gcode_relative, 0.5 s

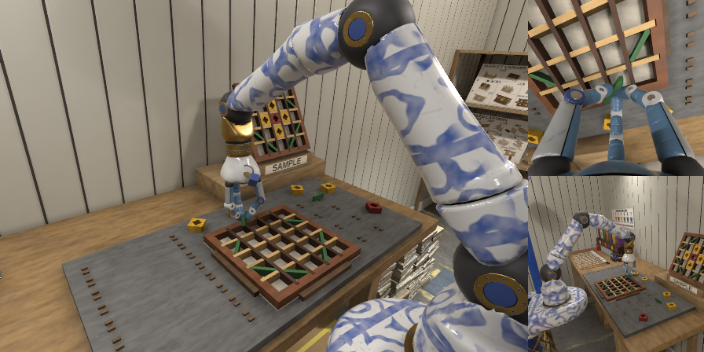R 529 111 80, -11 -2 -99, 62 78 -9, 4, tips 0 -14 147, 6 5 145, -7 5 144. Base. Camera -33 403 452, 78 -48 -39, -51 -86 4

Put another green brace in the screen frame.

G91 G1 X-2.2 Y8.2 Z-12.9 A0.0 B0.9 C3.2 S0.0
M100 (index) -5.9 4.9 -1.0
M100 (middle) 6.0 1.0 -2.0
